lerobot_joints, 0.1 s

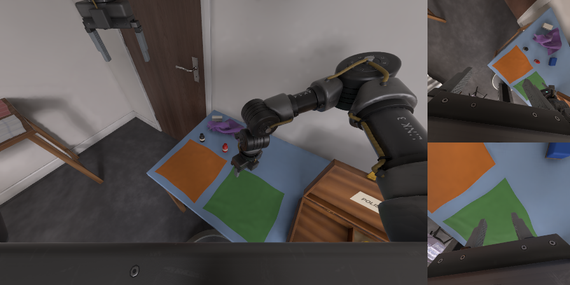R joints 96 16 -112 121 -69 -5 159, 408 -121 102, 0 0 -100, 56 -83 0, 54. L joints 136 7 -145 58 -84 62 120, 601 266 469, 0 0 -100, 0 -100 0, 110. Torso joints 737. Base. Head 0 52. Camera 126 1 646, 62 0 -78, 0 -100 0
{"right_j1.pos": 96.4, "right_j2.pos": 16.3, "right_j3.pos": -112.4, "right_j4.pos": 121.4, "right_j5.pos": -68.8, "right_j6.pos": -5.3, "right_j7.pos": 158.6, "right_grip.pos": 49, "left_j1.pos": 136.5, "left_j2.pos": 7.2, "left_j3.pos": -144.9, "left_j4.pos": 58.1, "left_j5.pos": -83.6, "left_j6.pos": 61.8, "left_j7.pos": 120.3, "left_grip.pos": 100, "t1.pos": 737.2, "forward.pos": 0.0, "left.pos": 0.0, "turn_left.pos": 0.0, "pan.pos": -0.1, "tilt.pos": 51.6}

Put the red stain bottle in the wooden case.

{"right_j1.pos": 96.5, "right_j2.pos": 16.2, "right_j3.pos": -112.4, "right_j4.pos": 120.5, "right_j5.pos": -68.8, "right_j6.pos": -4.9, "right_j7.pos": 158.2, "right_grip.pos": 49, "left_j1.pos": 136.5, "left_j2.pos": 7.3, "left_j3.pos": -144.9, "left_j4.pos": 58.1, "left_j5.pos": -83.6, "left_j6.pos": 61.7, "left_j7.pos": 120.3, "left_grip.pos": 100, "t1.pos": 737.2, "forward.pos": 0.0, "left.pos": 0.0, "turn_left.pos": 0.0, "pan.pos": 0.0, "tilt.pos": 51.6}
